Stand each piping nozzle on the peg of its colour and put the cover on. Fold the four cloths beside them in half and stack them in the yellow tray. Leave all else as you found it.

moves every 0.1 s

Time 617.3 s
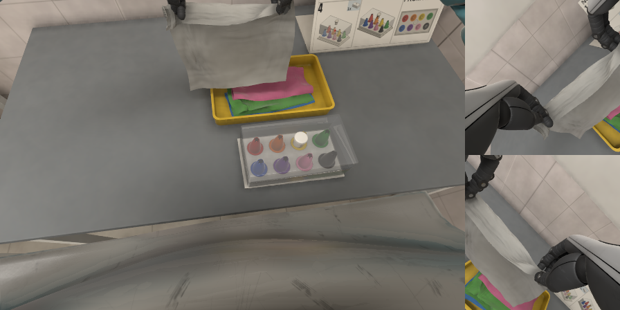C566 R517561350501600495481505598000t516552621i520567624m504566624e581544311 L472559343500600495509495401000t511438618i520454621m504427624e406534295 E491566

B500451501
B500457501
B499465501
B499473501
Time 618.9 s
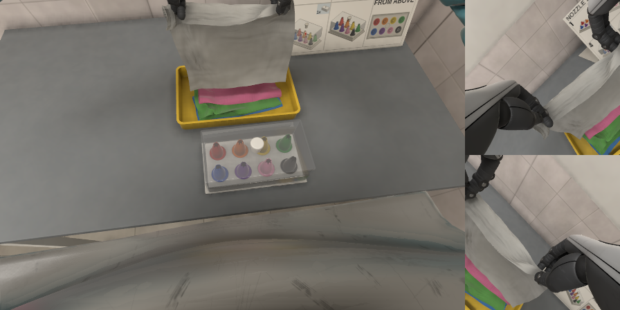C566 R517561349501600495481505598000t516552621i520567624m504566624e584544312 L472559343500600495509495401000t511438619i520454621m504427624e409534296 E491566

R501502498 L501502498
R502505496e506498498 L502504495
R502508493499501500500e508496497 L503506492499501500500
R503510492e508498496 L503508490e496499499
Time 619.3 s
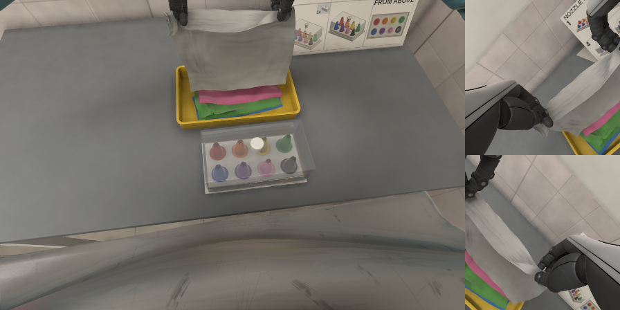C566 R517563347501600495482505598000t516552621i520567624m504566624e586543311 L473561341500600494508494400000t511438618i520454621m504427624e409535296 E491566

R503511491499500500500e507502496 L503509490e495496498
R504511491e506504496 L503509490499500499500e496498499
R503510492499501500500 L504509490498501499500e498501499
R503511492498501500500 L504509490
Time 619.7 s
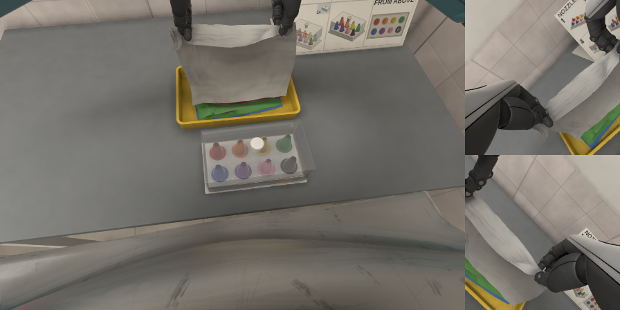C566 R519568344501600494483507598000t516552621i520567624m504566624e589545309 L474565336501600493507493401000t511438618i520454621m504427624e408535295 E491566

R503512492 L503510491
R503512493499500500500 L502511493
R502513495 L501512496499500500500
R501513497 L501513498
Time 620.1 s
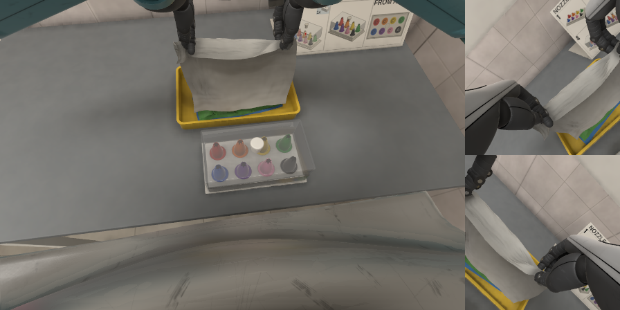C566 R520573341501600492483508598000t516552621i520567624m504566624e591548307 L475569334501600492507492401000t511438618i520454621m504427624e407537295 E491566

R500514499 L501514499
R500514501 L500514501
R500513504 L499512505
R499512507 L498510508501500500500
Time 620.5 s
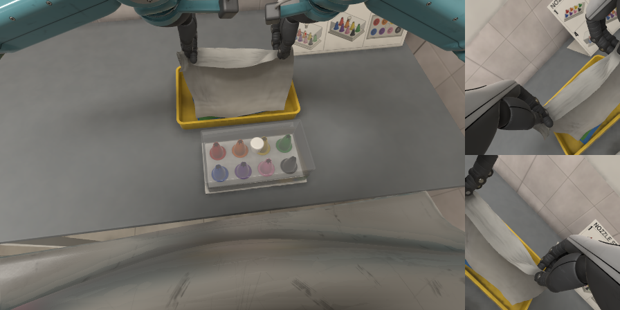C566 R520579342501600492483508598000t516552621i520567624m504566624e592550306 L475575335501600492507492401000t511438618i520454621m504427624e407541294 E491566

R499509510501500500500 L499508511
R498506512502500500500 L499506513502500500500
R499505513 L499504513
R499505513501500501500 L498505512
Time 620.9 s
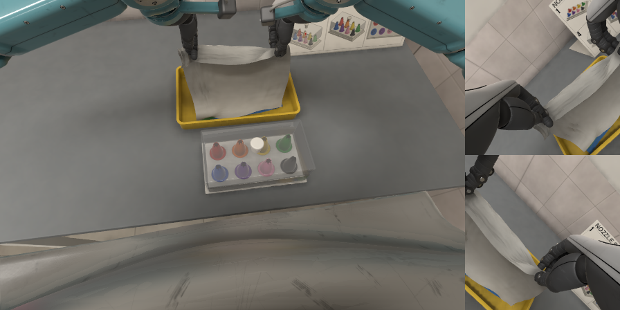C566 R519582347501600494483506598000t516552621i520567624m504566624e591552306 L474578340501600494507494400000t511438618i520454621m504427624e407542294 E491566

R499505513502500501500 L498506512502500500500
R498506513 L499506512
R498507512502500500500 L499507511502500500500
R498508511502500500500 L499508511502500500500
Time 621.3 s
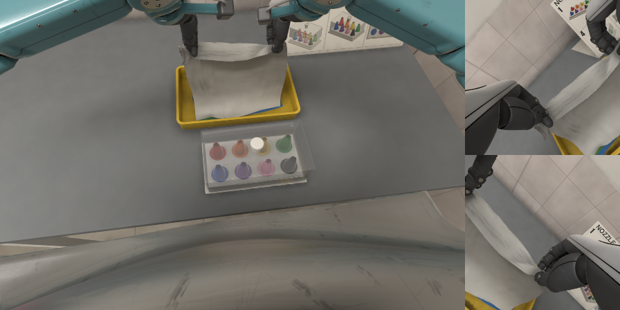C566 R518585353501600496483504599000t516552621i520567624m504566624e590553306 L474581345500600496507496400000t511438618i520454621m504427624e408543294 E491566

R499508511502500500500 L499508511502500500500
R499509511502500501500 L499508511502500500500
R499508510502500501500 L499507510502500500500
R499507508502500500500 L499507508502500500500
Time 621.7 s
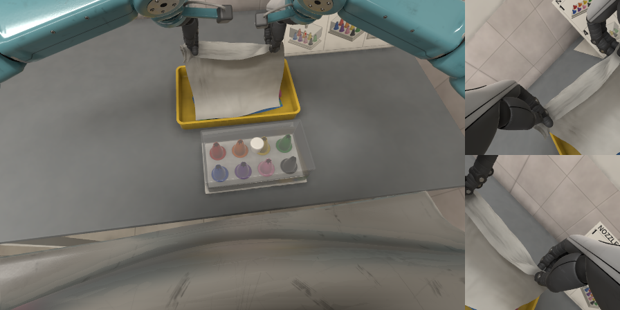C566 R518588357500600499483501599000t516552621i520567624m504566624e589555306 L473584350500600499507499400000t511438619i520454621m504427624e409545294 E491566

R499504506 L499505506
R499503504501500500500 L499503504501500500500
R500502502
R500501501 L500501501
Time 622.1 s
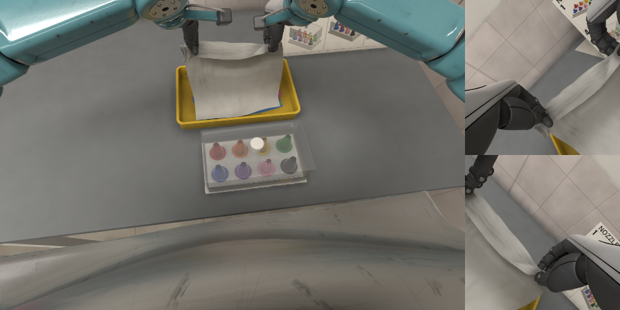C566 R518590359500600500483500599000t516552621i520567624m504566624e589555306 L473585351500600500507500400000t511438619i520454621m504427624e409546294 E491566

hold
L500500500
hold
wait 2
R500502502 L500502502
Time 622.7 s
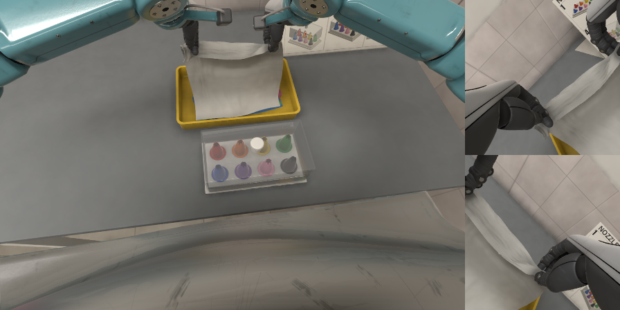C566 R518590359500600500483500599000t516552621i520567624m504566624e588556306 L473585352500600500507500400000t511438619i520454621m504427624e409546294 E491566

R500505504 L499505504
R499508507501500500500 L499508507501500500500
R499509509 L499510508502500500500
R499510509501500501500 L499511508
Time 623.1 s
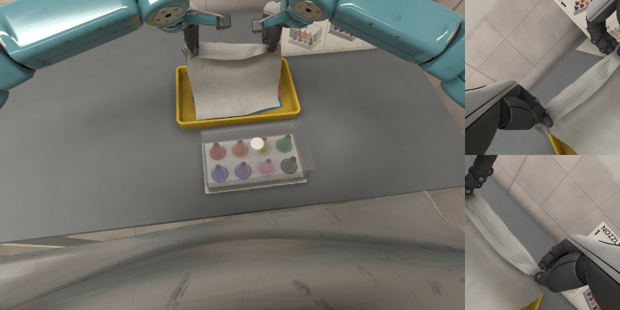C566 R517593362500600501483499599000t516552621i520567624m504566624e588557306 L473589354500600502507502400000t511438619i520454621m504427624e409547294 E491566

R499510509 L499511509501500500500
R499510509502500500500 L499511509502500501500
R499510509 L499511509
R499510509502500500500 L499511509501500500500
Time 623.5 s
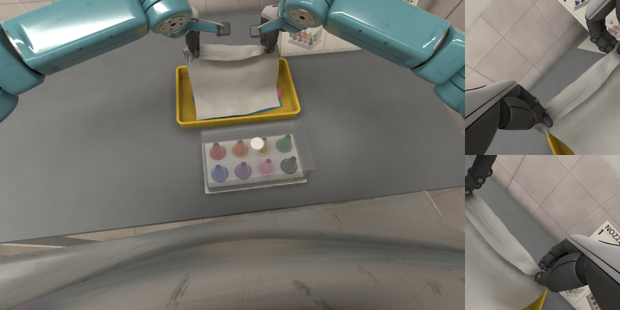C566 R517597366500600503483497599000t516552621i520567624m504566624e586559306 L472594359499600503507503400000t511438619i520454621m504427624e411550294 E491566

R499510509 L499511509501500499500
R499510509 L499511508502500500500
R499510509501500500500 L499511509
R499509510 L499511509
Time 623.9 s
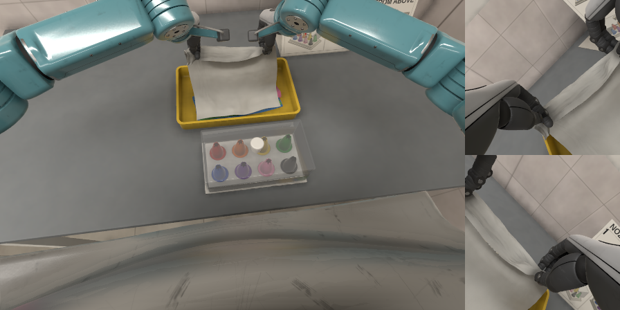C566 R516601369500600504483496598000t516552621i520567624m504566624e584560306 L472598362500600505507505400000t511438619i520454621m504427624e412552294 E491566

R499509510501500501500 L499511508501500500500
R499510509 L499511507
R499511508501500500500 L500512505499500500500
R500511506500500500500 L500512500498500499500
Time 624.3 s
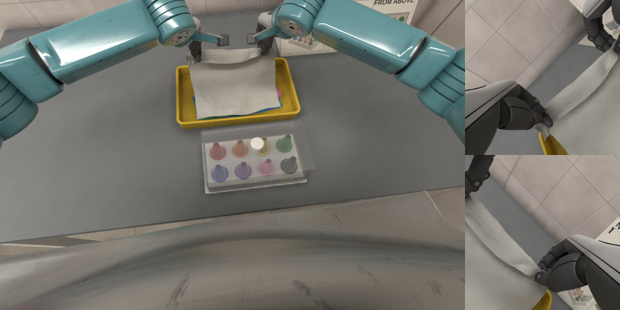C566 R516606374499600506483494598000t516552621i520567624m504566624e582562306 L472603365500600504507504400000t511438619i520454621m504427624e414554294 E491566

R500512502498500500500 L500511495497500499500
R500510496496500499500 L501509491496500500500
R501507491495500499500 L502506488496500500500
R502504488496500499500 L502505487496500500500
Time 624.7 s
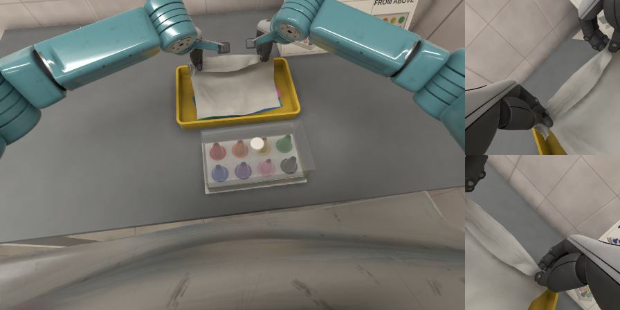C566 R516610372500600501483499599000t516552621i520567624m504566624e581563306 L472607361500600500507500400000t511438618i520454621m504427624e414556293 E491566

R502503487496500499500 L501505488496500500500
R501504488496500499500 L501505488496500500500
R501504488496500500500 L501506488496500500500
R501505487496500500500 L501506488496500500500
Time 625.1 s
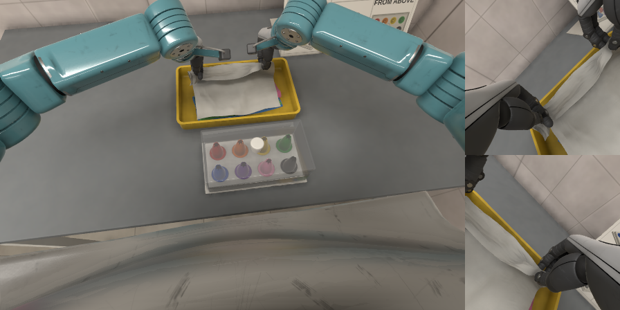C566 R517611366501600494483506598000t516552621i520567624m504566624e583564305 L473609355500600493507493400000t511438618i520454621m504427624e413557292 E491566

R501505488496500499500 L502506488496500500500
R501504490496500499500 L502506489497500499500
R501504491497500499500 L501505491497500499500
R501503493498500500500 L500504493498500500500
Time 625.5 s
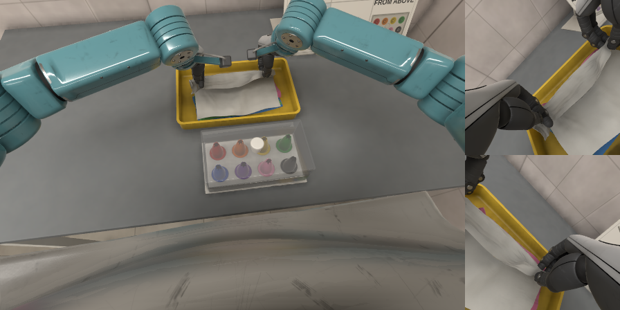C566 R517613361502599490483511598000t516552621i520567624m504566624e584564304 L473611351501599489507489401000t511438618i520454621m504427624e412559291 E491566

R501502495498500500500 L500503495
R501501497 L500502497499500500500
hold
hold
hold
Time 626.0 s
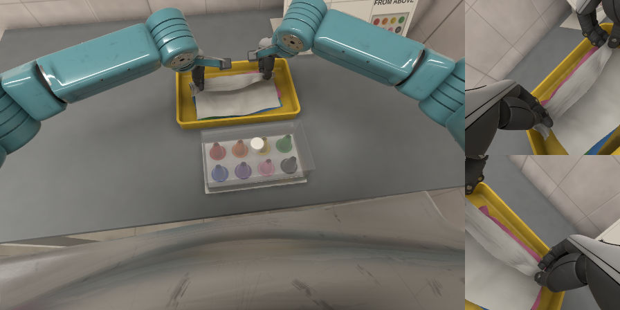C566 R518614360502599488483512598000t516552621i520567624m504566624e584565304 L473612349501599488507488401000t511438618i520454621m504427624e412559291 E491566

R500501499 L501500498
R500502497499500500500 L501501496499499500500e499497501
R501502495498499499500 L501502493498498500500
R501503494497499499500 L501502491498498500500
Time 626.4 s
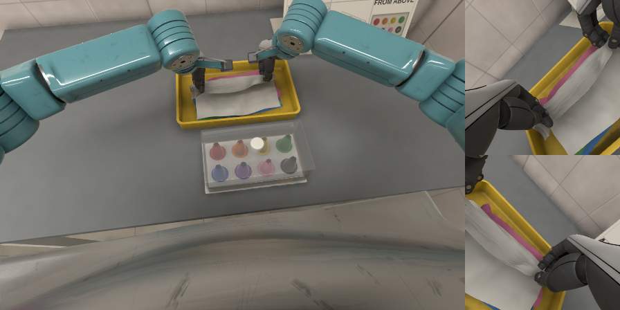C566 R518614359503599486482514597000t516552621i520567624m504566624e584565304 L474613347501599486508486401000t511438618i520454621m504427624e412559291 E491566

R501503493497499500500 L501503490497498500500
R501504493497499500500 L500503491497498500500
R501504493498499500500 L501503491498498500500
R501504494498499499500 L501504491498499500500
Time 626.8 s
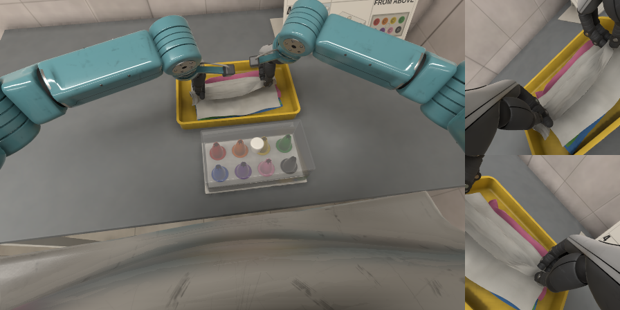C566 R518616355503598483481518597000t516552621i520567624m504566624e585565303 L474614343502599483511483402000t511438618i520454621m504427624e412560290 E491566

R501505494498499499500 L501505491497499500500
R500505495497500500500 L501505491
R500506495497500500500 L502506492498500499500
R501506496 L501507493497500499500
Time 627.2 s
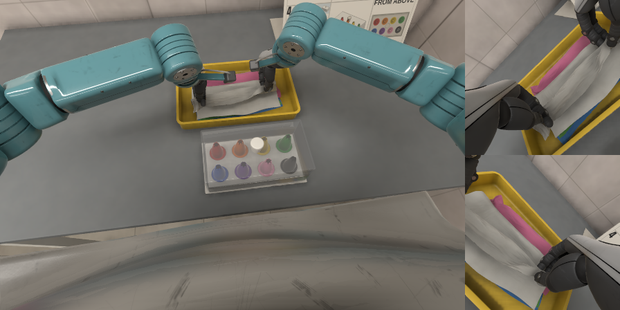C566 R519618353504598479481521596000t516551621i520567624m504566624e585566303 L475616339503598479511479403000t511438618i520454621m504427624e411561290 E491566

R501507497499500499500 L500507495498500500500
R500506499 L500507498
R499505500 L500506500
R500503500 L500504500
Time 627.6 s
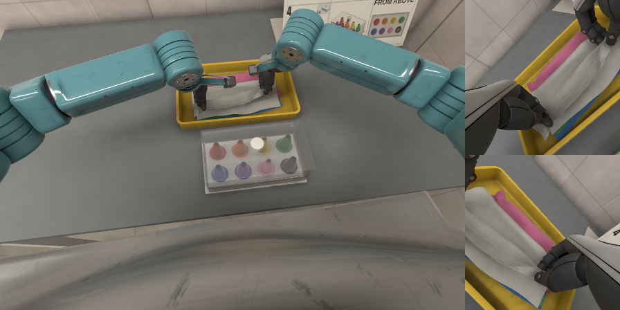C566 R519621353505598479481522596000t516551622i520567624m504566624e585567302 L474619338502598478512478403000t511438618i520454621m504427624e412563289 E491566

hold
R500500500
hold
hold
R500500500
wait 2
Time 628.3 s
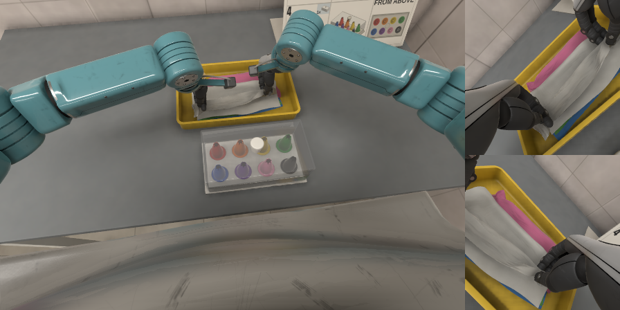C566 R519621353505598479481522596000t516551622i520567624m504566624e585567302 L475619338503598478512478403000t511438618i520454621m504427624e412563289 E491566

R500500500502500501500 L500500500502500500500
R500500500504500501500 L500500500504500500500
R500500499506500501500 L500501500506500501500
R501500499507500501500e508500496 L500501500508500501500
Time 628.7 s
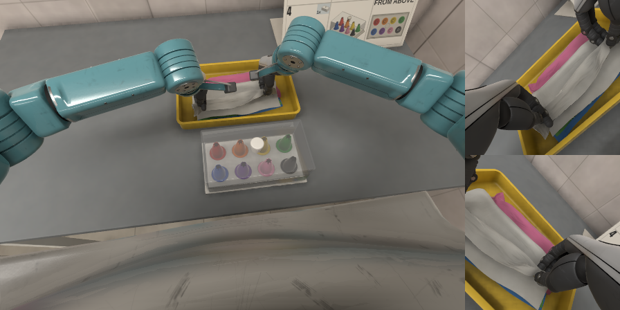C566 R519621353503599485481515597000t516552621i520567624m504566624e586568301 L475619339502599485512485402000t511438618i520454621m504427624e411564288 E491566

R501500500508500502500 L500500500508500501500
R500500500507500502500 L500500500507500501500
R500500499505500501500 L500500500505500501500
R500500500503500500500 L500500500503500500500
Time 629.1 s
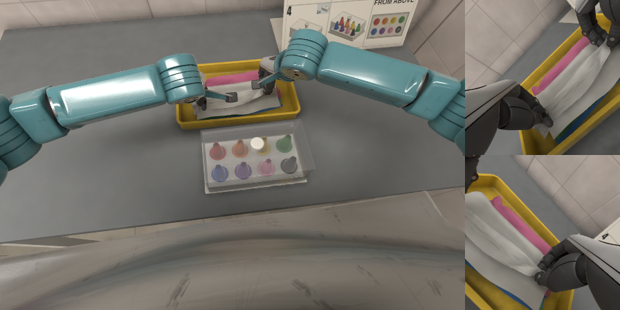C566 R519621353501600494480506598000t516552621i520567624m504566624e589568299 L475619339501600494512494401000t511438618i520454621m504427624e410565287 E491566

R500500500
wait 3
Rt503520489i500485496m501493498 Lt507489494i499506497
Rt501504496i500492498m501497499 Lt506505501i500496501m501505499
Rt500482502i500501501m500503501 Lt504524505i501482503m501503500
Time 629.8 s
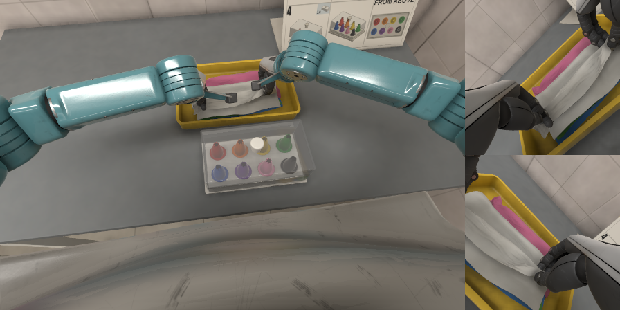C566 R519621353501600495481505598000t516551622i521566624m504566624e589568299 L474619339501600495512495401000t510439619i520454621m504428625e410565287 E491566

Rt499471503i500505501m500506501 Lt503534506i501480504m501501501
Rt499470503i501508502m500507502 Lt505535505i501478504m500500501
Rt499482502i501505501m500504501 Lt505527504i500484503
Rt500494500 Lt502512501
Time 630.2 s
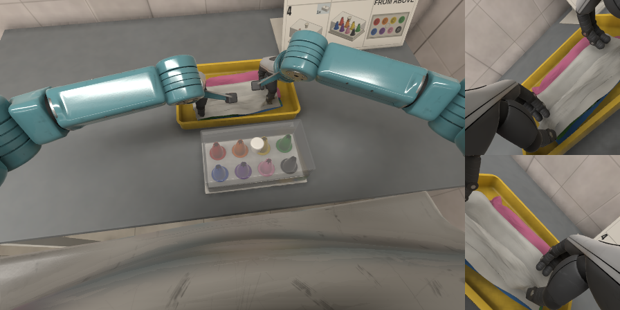C566 R519621353501600495481505598035t515522625i521572626m504572626e589568299 L474619339501600495512495401028t515473624i521432625m504429625e410565287 E491566

Lt500504500i500497500
hold
hold
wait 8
R500495500501500501500 L500494500501500500500
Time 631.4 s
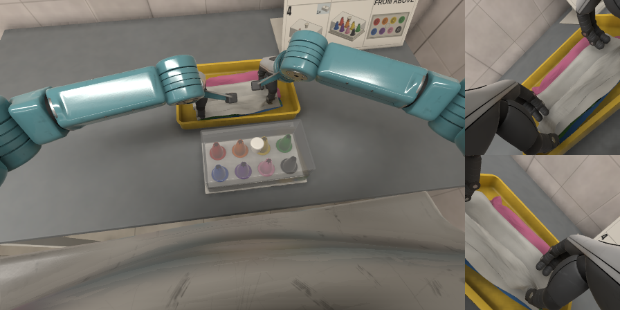C566 R519621353501600495481505598035t515522624i522572626m504572626e589568299 L475619339501600495512495401033t515477624i521429625m504429625e410565287 E491566

R500490501 L500488501
R501484502501501500500 L500482504502500501500e499489505
R501481503502501500500 L499479507e499486506
R502480507 L498480513501501500500
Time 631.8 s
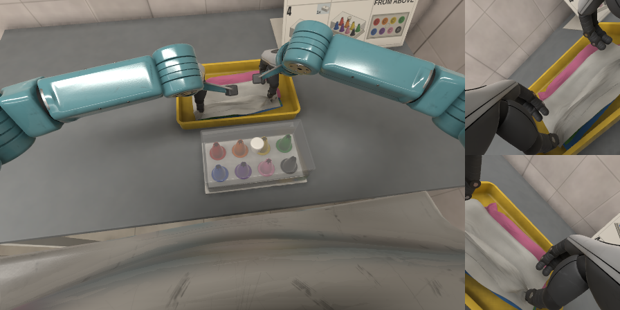C566 R519615354500600497481503598035t515522624i522572626m504572626e590566300 L474613341500600497512497401033t515477624i521429625m504429625e409561289 E491566

R503482511501500500500 L497484518501501500500
R503484515501501500500 L497487522
R503486516 L497489523501500500500
R504487517501501500500 L496490523502501500500
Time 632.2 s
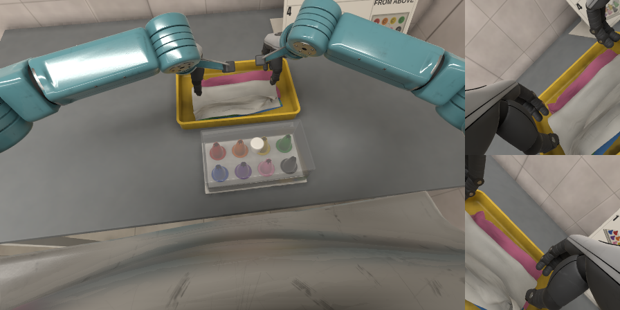C566 R520608359500600498482502598035t515522624i522572626m504572626e589563302 L473607349500600498511498401033t515477624i521429625m504429625e410558291 E491566

R504488518 L496490522
R503490516501500501500 L497491521
R502491514501500501500 L498492518501500500500
R502493510501501500500 L498494514
